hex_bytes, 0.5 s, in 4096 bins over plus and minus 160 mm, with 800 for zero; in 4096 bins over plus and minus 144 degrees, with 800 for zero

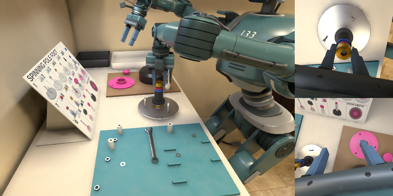R -96 211 877, -42 86 -28, -56 0 83, 71. L 53 340 695, 0 100 0, 98 0 -19, 33. Base. Camera 477, 0 52 86, 100 0 0

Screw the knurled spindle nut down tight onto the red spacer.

8008008008008008005AC8087F57F57FE7FEB5AFFF800800800
